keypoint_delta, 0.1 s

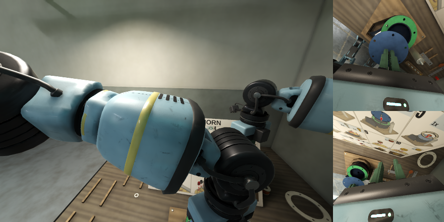R 255 273 322, 0 100 0, 94 0 35, 28. L 96 333 139, -1 100 -1, 94 1 35, 5. Base. Camera 465, 0 34 94, 100 0 0

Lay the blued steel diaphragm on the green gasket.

R500500500 L520508507496500500504500503 B500500500
